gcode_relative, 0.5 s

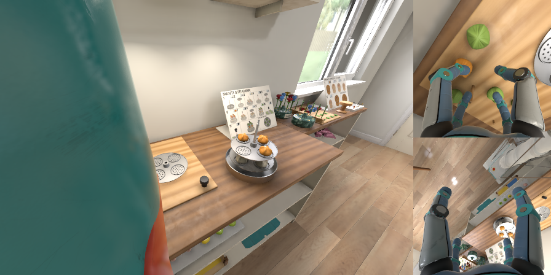R 411 -74 550, 0 0 -100, 0 100 0, 126, tips 0 -73 123, 72 0 123, 0 72 123, -72 0 123. L 13 727 83, -1 0 -100, 100 -3 -1, 61, tips 0 37 123, 37 0 123, 0 -37 123, -38 0 123. Base. Head 60 32. Camera 120 77 471, 42 74 -53, 87 -50 0

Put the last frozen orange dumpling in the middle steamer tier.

T2 G91 G1 X-23.2 Y23.9 Z-3.2 A-0.1 B0.0 C0.3 S60.9
